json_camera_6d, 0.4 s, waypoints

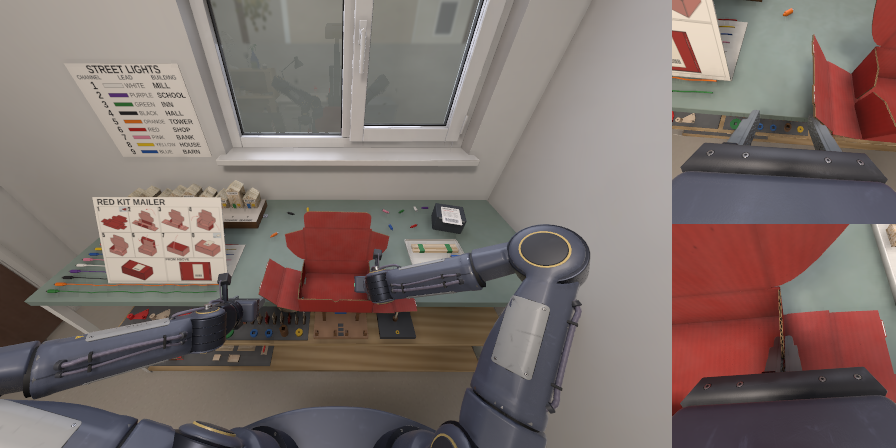R 112 204 769, 0 23 97, 100 1 0, 3. L -262 229 675, -1 7 100, 100 0 1, 69. Base. Head 0 40. Camera 1411, 0 -76 -64
{"right": {"position": [0.112, 0.204, 0.769], "rotation": [0.013, -0.974, 0.227, 1.000, 0.012, -0.005], "gripper": 0.003}, "left": {"position": [-0.262, 0.229, 0.675], "rotation": [0.003, -0.997, 0.073, 1.000, 0.004, 0.009], "gripper": 0.069}, "base": [0.000, 0.000, 0.000], "head": [-0.001, 0.700]}

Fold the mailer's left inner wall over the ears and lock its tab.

{"right": {"position": [0.111, 0.207, 0.771], "rotation": [0.002, -0.978, 0.210, 1.000, 0.002, -0.003], "gripper": 0.000}, "left": {"position": [-0.200, 0.185, 0.653], "rotation": [0.000, -0.957, 0.288, 1.000, 0.001, 0.004], "gripper": 0.070}, "base": [0.000, 0.000, 0.000], "head": [-0.001, 0.700]}
